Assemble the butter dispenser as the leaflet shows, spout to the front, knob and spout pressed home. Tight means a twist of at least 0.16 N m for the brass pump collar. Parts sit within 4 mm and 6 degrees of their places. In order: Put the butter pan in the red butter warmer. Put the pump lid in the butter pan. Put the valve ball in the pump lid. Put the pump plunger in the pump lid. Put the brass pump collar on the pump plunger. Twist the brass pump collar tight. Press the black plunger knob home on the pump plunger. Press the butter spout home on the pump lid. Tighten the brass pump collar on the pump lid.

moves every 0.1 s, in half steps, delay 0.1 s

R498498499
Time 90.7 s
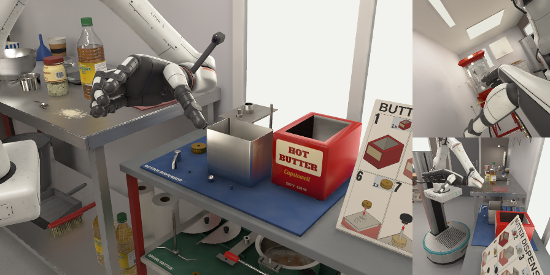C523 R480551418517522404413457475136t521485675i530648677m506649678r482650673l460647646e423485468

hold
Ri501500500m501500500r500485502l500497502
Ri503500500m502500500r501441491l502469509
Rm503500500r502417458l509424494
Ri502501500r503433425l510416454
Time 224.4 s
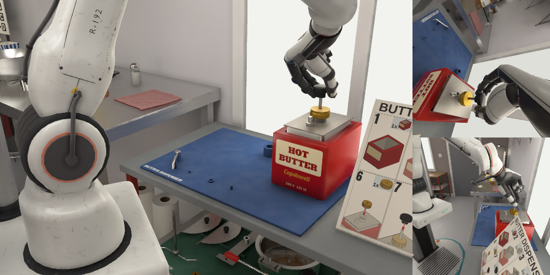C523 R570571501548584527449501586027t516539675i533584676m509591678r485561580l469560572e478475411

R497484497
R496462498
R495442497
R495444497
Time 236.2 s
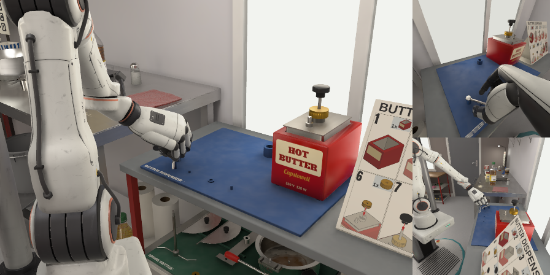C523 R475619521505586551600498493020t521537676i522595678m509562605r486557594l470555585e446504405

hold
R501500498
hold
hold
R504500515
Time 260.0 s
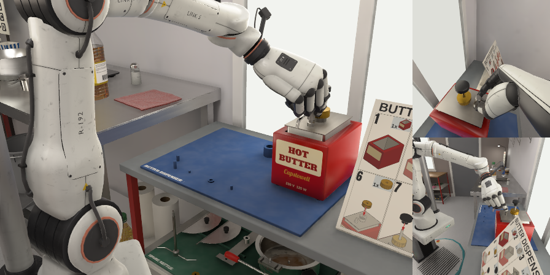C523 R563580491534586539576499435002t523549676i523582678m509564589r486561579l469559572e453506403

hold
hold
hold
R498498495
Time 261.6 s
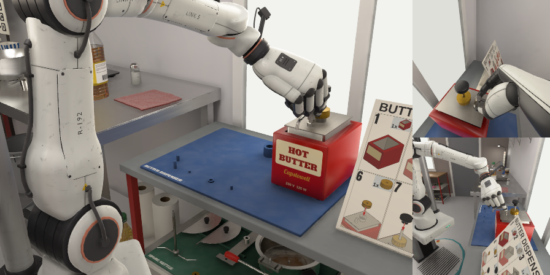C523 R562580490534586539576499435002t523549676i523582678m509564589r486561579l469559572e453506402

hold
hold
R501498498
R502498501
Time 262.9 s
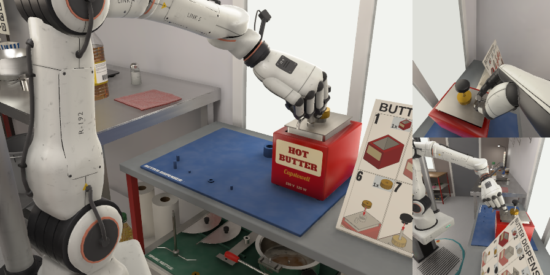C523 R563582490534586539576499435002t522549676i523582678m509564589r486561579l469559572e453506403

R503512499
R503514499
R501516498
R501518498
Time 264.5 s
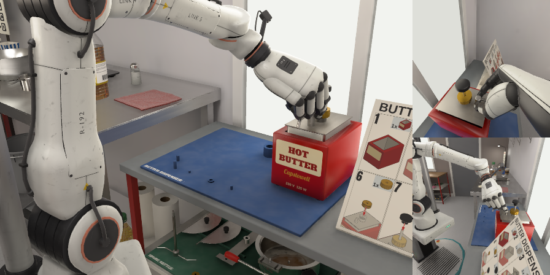C523 R563582491533586538576499435002t522549676i523582678m509564589r486561579l469559572e454506403

R497498497
R497502497
hold
hold
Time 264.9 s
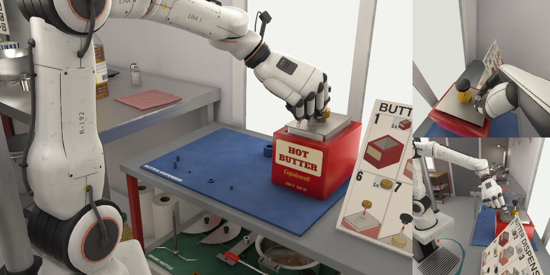C523 R563582491534586538576499435002t522549676i523582678m509564589r486561579l469559572e454506403

Rt503524492i504475490
Rt501508498i501491498
R499498497t500499500i500501500
Rt500499500
Rt500499499i500501499
Rt500498499i499502499
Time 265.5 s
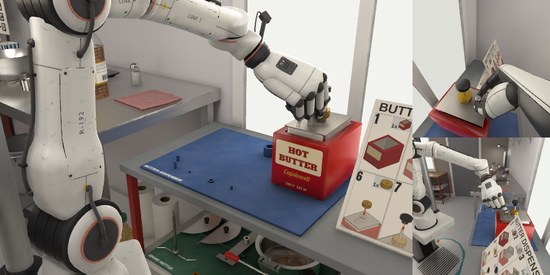C523 R563582491534586538576499435006t521547677i523584679m509564589r486561579l469559572e454506403

Rt500495500i499506500m500499502r500499502l500499502
Rt500490501i498512500m500500503
Rt500491501m500499510r500497508l501497507
Rm500499506r500498506l501499505
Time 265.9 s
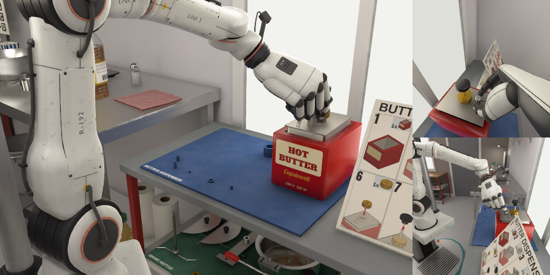C523 R563582491534586539576499435011t521543676i523589678m510563591r486560581l468558573e454506403

Rm500496507l502497505
Rm499498505r500500503l501498504
R499496497
R496482494m500501503r500500503l501500503
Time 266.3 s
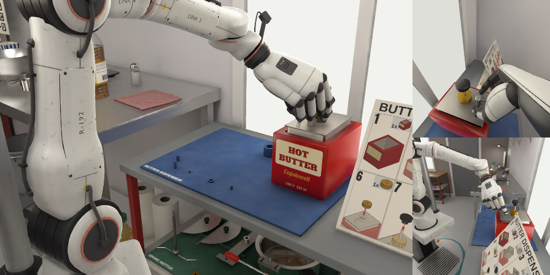C523 R563582491534586539576499435021t521536677i521597678m509559601r486558588l470555580e454506403

R491464487r500500503
R478450472m500501502r500500503l500501502
R466444460m499501502r500500503
R457440449m499501502r500499502
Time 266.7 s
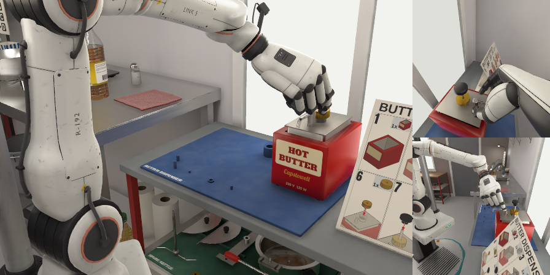C523 R561577489534586539576499435022t521536677i521598678m509560603r486558592l470555583e451505399

R452440442m500501502
R450442442m500501501
R455448446
R463460456
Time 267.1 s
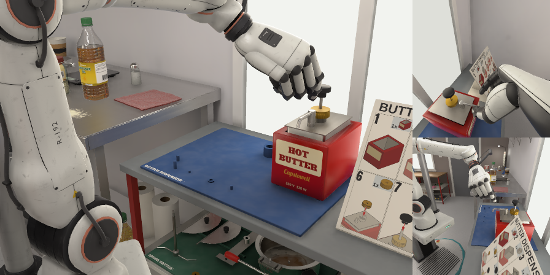C523 R551563476534585539576499436023t521536677i521598678m509561605r486557594l469555584e441506385

R474472470
R487486485
hold
hold
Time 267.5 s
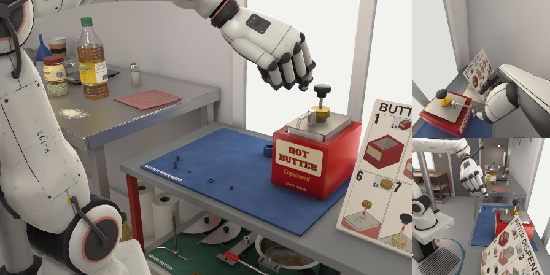C523 R545557470534586539576499435023t521536677i521598678m509561605r486557594l469555584e436508378

hold
hold
hold
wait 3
R512508512500498500500t500495500i500504500
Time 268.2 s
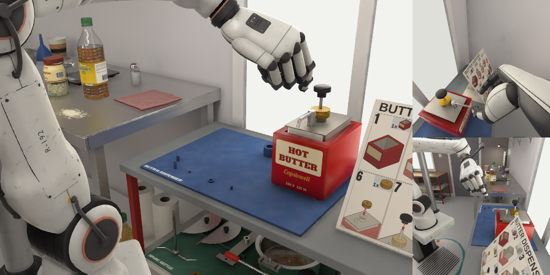C523 R545557470534586539576499435023t521536677i521598678m509561605r486557594l469555584e436507378

R525518527497498501500t500489500i500510500
R538530542497496503500t500489500i500510500
R545534550497496503500
R551536552497496503500
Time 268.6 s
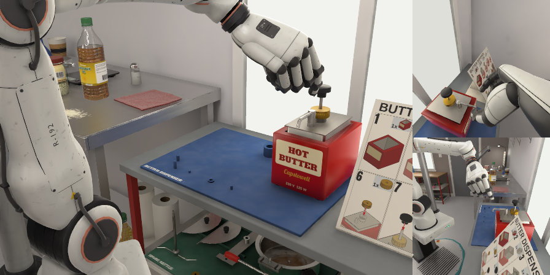C523 R550562477531587537578499437038t521525677i522608678m509562606r486557594l469555584e440506385

R552538555497496501500
R552538555499496502500
R548536553499496502500
R545536550497496501500
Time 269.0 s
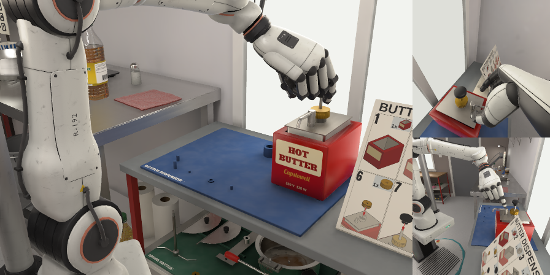C523 R561570489528589536580500439040t521524677i521609678m509562606r486557594l469555584e451505399

R541538545497496501500
R531536534
R520534523
R512528512
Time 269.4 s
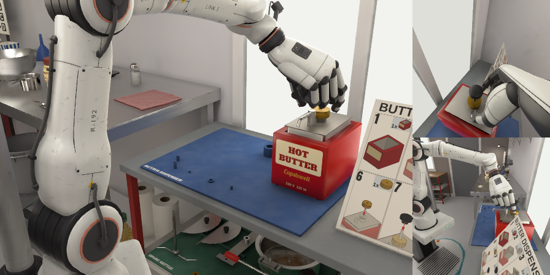C523 R569579498525590534581500441040t521524677i521609678m509562606r486557594l469555584e460508411

R507524508
R503514503
hold
hold
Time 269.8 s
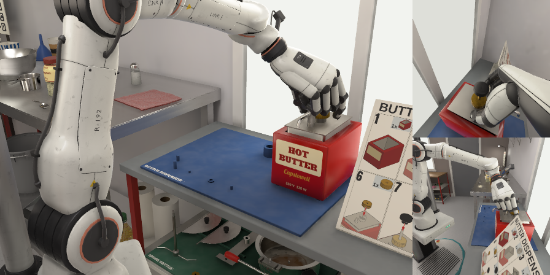C523 R571584500526590535581499441040t521524677i521609678m509562606r486557594l469555584e462509414

hold
hold
hold
R500496496
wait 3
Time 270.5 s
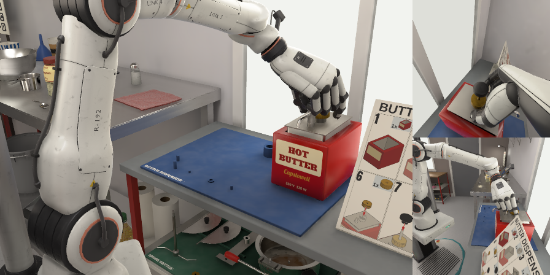C523 R571583500526590535581499441040t521524677i521609678m509562606r486557594l469555584e462509413

Rt500508500i500495500
hold
Rt500507500i500495500
Rt500505500i499494500
Rt500505500
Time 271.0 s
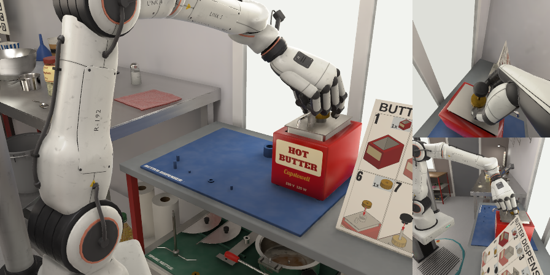C523 R571583500526590535581499441030t521532677i522604678m509561605r486557594l469555584e462509413

Rt500500499i500494500
Ri500494500
Ri500493500
Rt501507499i501494498m500500499r500500499
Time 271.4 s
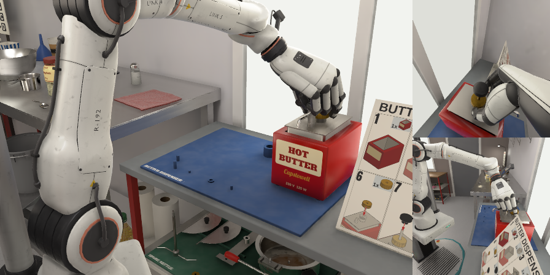C523 R571583500526590535581499441027t521531676i521598679m509561605r486557594l469555584e462509413

Rt502519497i502485496m500500496r500501496l501501497
Rt502528494i503476493m500500495r500500496l501501496
Rt502529493i503474492m500500495r500500496
R499498497500502500500i504473492m500500495r500500496l501501496
R498498499500506500500m500500496r500500496
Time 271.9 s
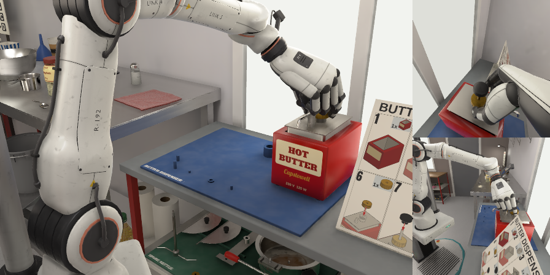C523 R571584500526590535581499441024t521534676i521597678m509562601r486557590l470556581e462509413

R498498499500510500500m500500496r500501496l501501497
R498498499501514498500m500500496r500501496l500501497
R498498499501514498500t504528493m500500496r499501496l500501497
R498498499500512500500m500500496r499501496l500501497
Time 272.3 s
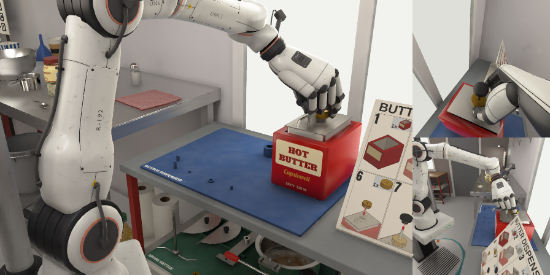C523 R571583500528590533577500437023t520535676i522597678m509562595r486558585l470558577e463509415

R498498499500510500500
Rt506527493m500502498r500502498l500501498
hold
hold
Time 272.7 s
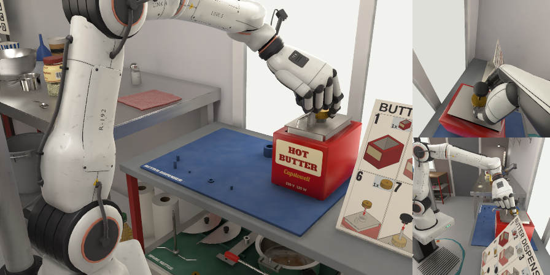C523 R571583500531590532572500431023t518536676i522597678m509563590r486559580l469559573e464510417

R499496497498506499500t508527493m500501499r499502499
R499496497498510499500
R499496497500510500500
R499496497500510500500
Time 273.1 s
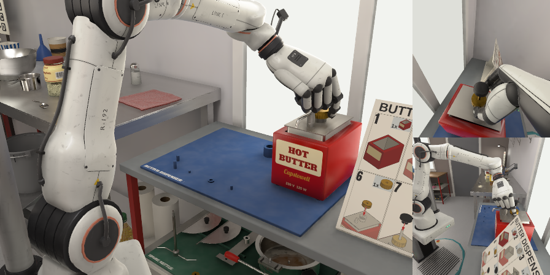C523 R571583500532590530570499428024t518536676i522597678m509564589r485561580l469560572e465510418

hold
hold
Rt510527493
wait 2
R496496498
R496496498501504498500
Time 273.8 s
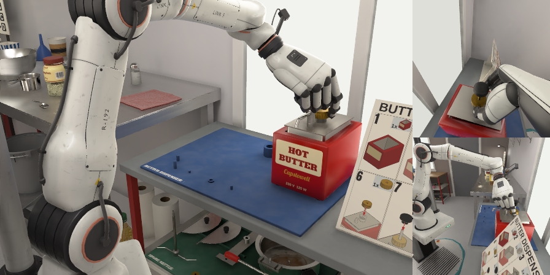C523 R571583500532590529568500426024t518536676i522597678m509564589r485561580l469560572e465511420

R496496498
R498496499500504500500
R498496499
hold
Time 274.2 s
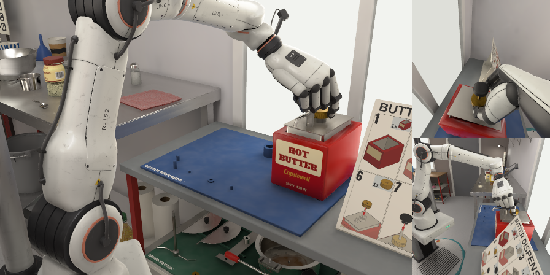C523 R570583500533590529566500425024t519536676i522597678m509564589r485561580l469560572e466511420

Rt510527493
hold
Rt508520495i502479494
Rt502507499i500493499
Rt500499500i500501500
Rt500499500i500501500
Rt500498500i500501500
Rt500498500i500501500
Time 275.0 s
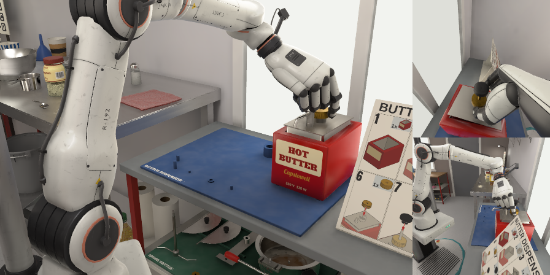C523 R570583501533590528566499425027t519534676i522600679m509564589r485561580l469560572e466511420

Rt500494500i500505500m500499502r500499502l500499502
Rt501489500i500511499m500499508r500500505l500500504
Rt502491500i500509499m500499508r500499506l500498505
Ri500504499m500500509r500499504l501497508
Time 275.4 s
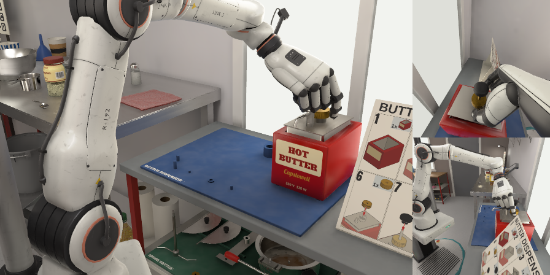C523 R570583501533590528566499425039t519526676i522608678m509563594r486560583l469559575e466511420

Rm500499508r501496506
Rm500499507r500498507l501498504
R497496497r500498505l501500502
R493480492i499500501r500500503l501500502
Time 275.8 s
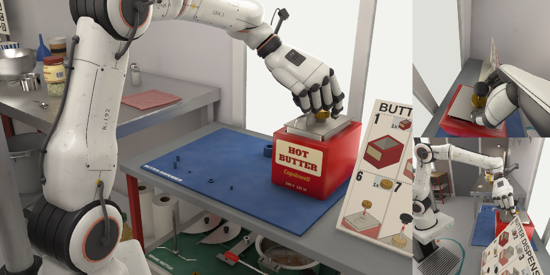C523 R570583501533590528566499425042t521523676i522610677m509562604r486557591l469555583e466511420

R486462487
R481444480
R474438475
R467436467501498498500
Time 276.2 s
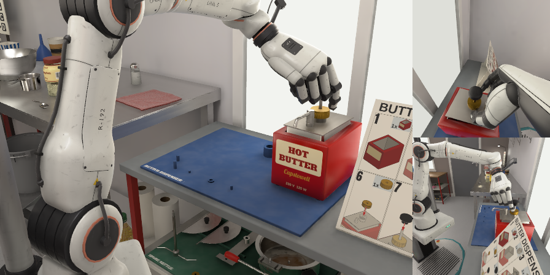C523 R568576498533590528566499425042t521523676i521610678m509562605r486557593l470556584e463510417

R457442456
R445452439503496497500
R436458428503492497500
R433462425503492497500
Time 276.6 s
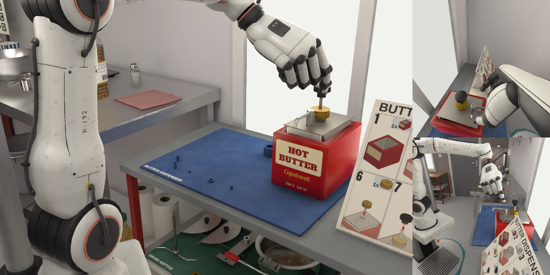C523 R557563487535588531568499427042t521523676i521610678m509562605r486557593l470556584e454506405

R437468431503494497500
R449476443502494496500
R465482457501496498500
R483492479
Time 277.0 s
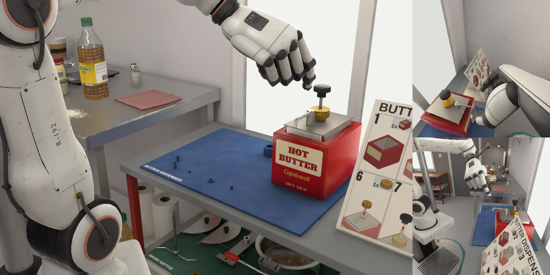C523 R545557475536586535572499430042t521523676i521610678m509562605r486557593l470556584e441506385

hold
R502500501
hold
hold
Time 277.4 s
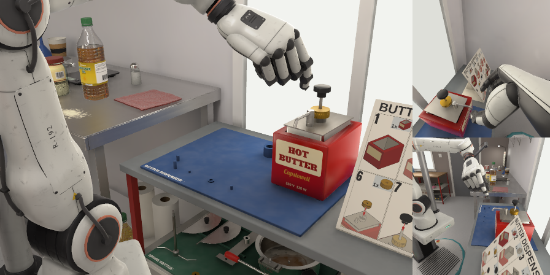C523 R543556473535586536572499431042t521523676i521610678m509562605r486557593l470556584e439507382

hold
hold
hold
hold
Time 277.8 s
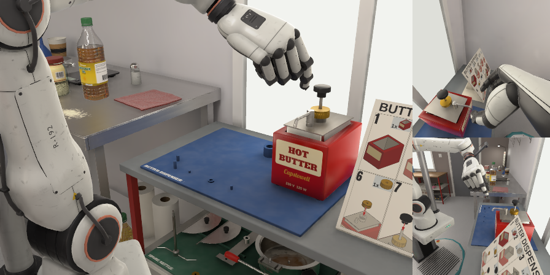C523 R543556473535587535572499431042t521523676i521610678m509562605r486557593l470556584e439506382

hold
hold
hold
hold
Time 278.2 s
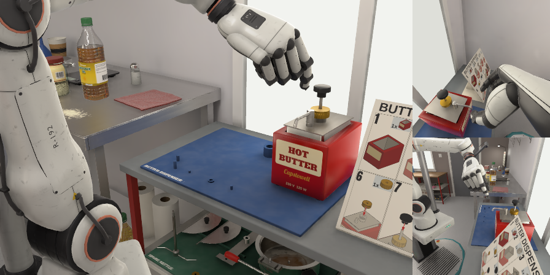C523 R543556473535587535572499431042t521523676i521610678m509562605r486557593l470556584e440506382

done
